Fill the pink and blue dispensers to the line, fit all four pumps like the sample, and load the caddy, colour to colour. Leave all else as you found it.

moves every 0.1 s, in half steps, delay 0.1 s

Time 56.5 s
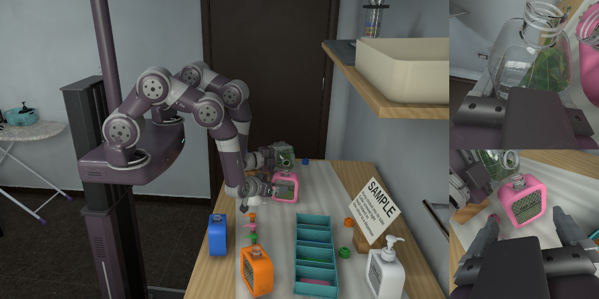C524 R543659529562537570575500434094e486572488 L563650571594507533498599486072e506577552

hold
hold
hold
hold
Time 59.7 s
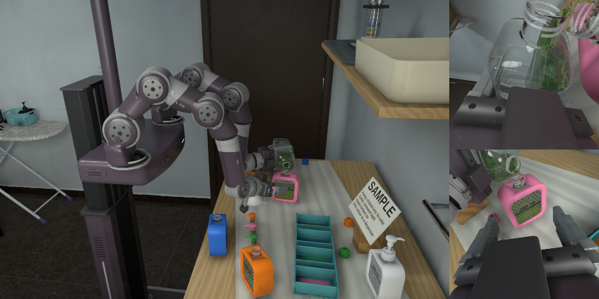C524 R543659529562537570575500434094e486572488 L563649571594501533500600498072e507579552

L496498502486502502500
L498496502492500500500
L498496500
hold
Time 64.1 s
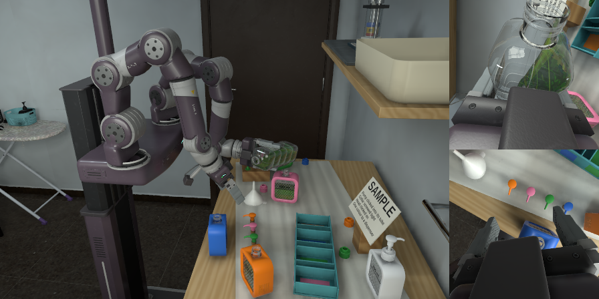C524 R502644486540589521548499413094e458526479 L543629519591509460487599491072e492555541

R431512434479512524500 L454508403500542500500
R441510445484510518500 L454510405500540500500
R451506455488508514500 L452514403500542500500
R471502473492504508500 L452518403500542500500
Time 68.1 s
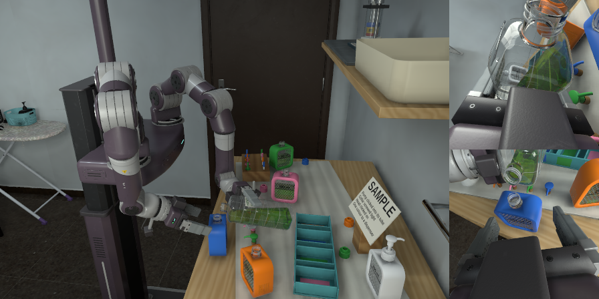C524 R481655467578554531537500407094e438556436 L518653469538509408480598501072e491579529

L488492504498500482500
L496492504498500482500
L498494504500500486500
L500494502500500490500
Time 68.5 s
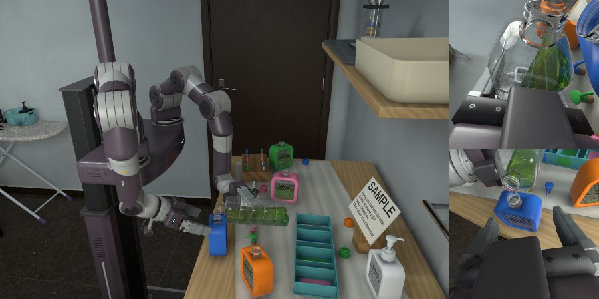C524 R480655467578554531537500407094e438556436 L516652469538504408490600501072e490581528

L498494502498502492500
L498494502498502494500
L498494504500500494500
L498494502500498494500
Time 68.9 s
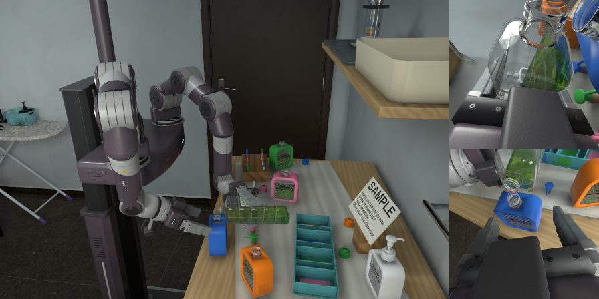C524 R481655467578554531537500407094e438556436 L516652469538502407496600500072e490582528

L500492502500500494500
L502492502500500494500
L502492502500500494500
L502492502500500494500
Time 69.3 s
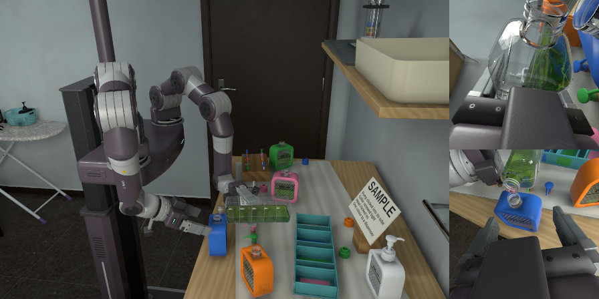C524 R481655467578554531537500407094e438556436 L517651469538501408500600501072e490582529

L502492502498500494500
L502492502498500494500
L500494502500500494500
L500492502500500494500
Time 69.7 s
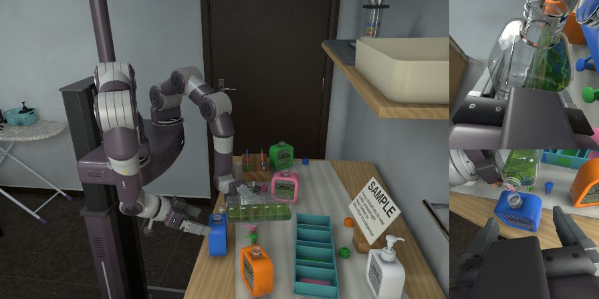C524 R481655467578554531537500407094e438556436 L517650469538499408503600500072e491582529

L500492502
L500492502500500496500
L500494504500500496500
hold
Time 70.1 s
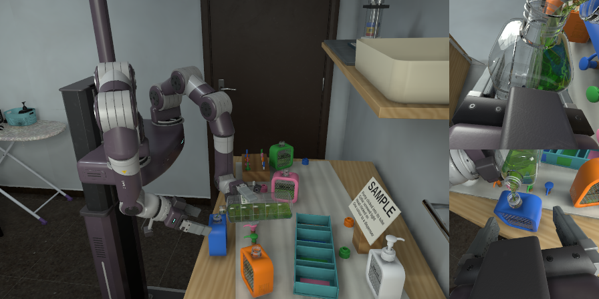C524 R481655467578554531537500407094e438556436 L518649469538498408507600500072e491582529

L498496502
L498496502500500498500
hold
L498496502
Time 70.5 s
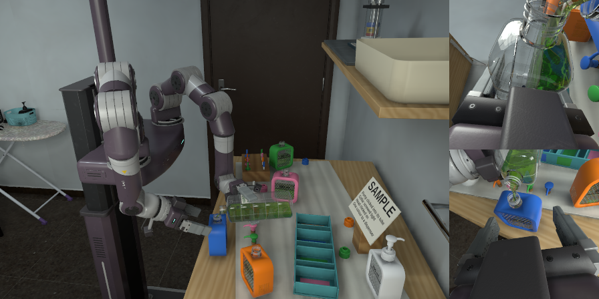C524 R481655467578554531537500407094e438556436 L518649469538498408508600501072e491582529

L498496502500500498500
hold
L498496502
L498496502498500498500
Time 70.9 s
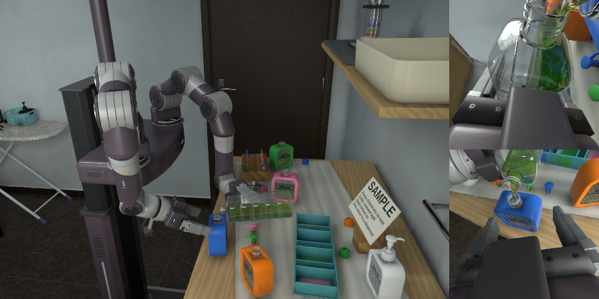C524 R481655467578554531537500407094e438556436 L518649469538497408509600501072e491582529

hold
hold
L498494502
L498494502500500498500
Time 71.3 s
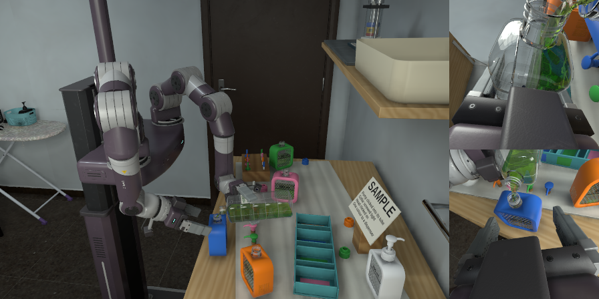C524 R481655467578554531537500407094e438556436 L518649469538496408509600500072e491582529

hold
hold
L498496504
L498496504500500498500
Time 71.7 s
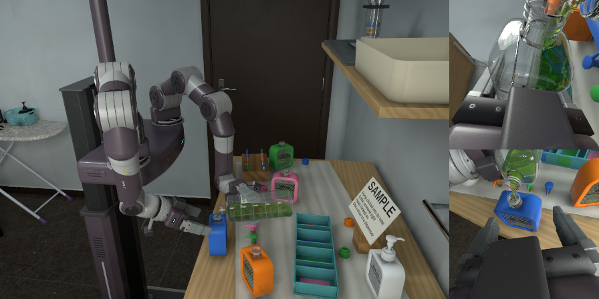C524 R481655467578554531537500407094e438556436 L518648469538496408510600500072e491582529

hold
hold
L498496502
L498496502500500498500
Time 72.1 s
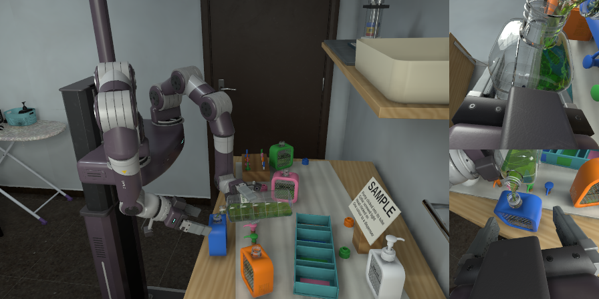C524 R481655467578554531537500407094e438556436 L518648469538496408511599500072e491582529

L498496502
hold
L498496502
hold
